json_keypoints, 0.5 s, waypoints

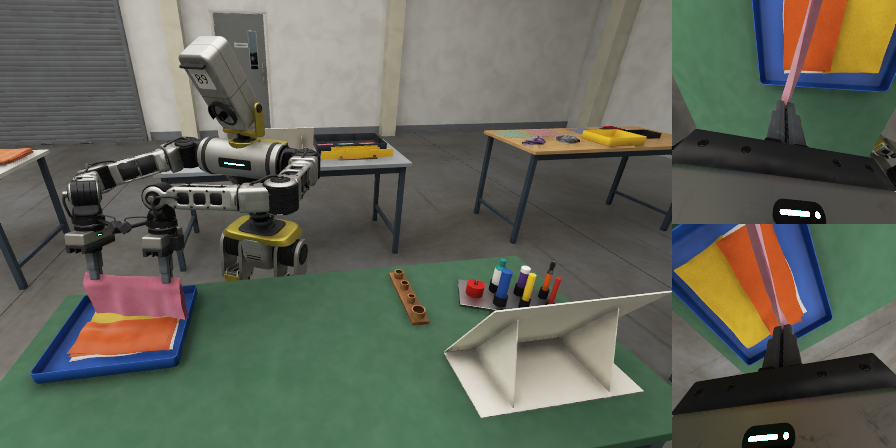R 542 -155 203, 21 5 -98, 94 25 22, 2. L 494 24 202, 21 6 -98, -94 -26 -22, 2. Base. Camera 1088 667 738, -85 -28 -44, -32 95 1
{"right": {"points": [516.6, -161.7, 320.1, 531.5, -158.0, 200.5, 552.2, -152.6, 205.3]}, "left": {"points": [468.5, 16.8, 319.1, 483.8, 21.3, 199.7, 504.4, 26.9, 204.5]}, "base": [0.0, 0.0, 0.000]}

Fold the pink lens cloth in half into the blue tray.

{"right": {"points": [532.8, -224.6, 314.5, 555.5, -213.8, 196.7, 572.5, -205.1, 202.5]}, "left": {"points": [448.5, -59.4, 314.2, 471.2, -47.5, 196.5, 488.2, -38.7, 202.4]}}
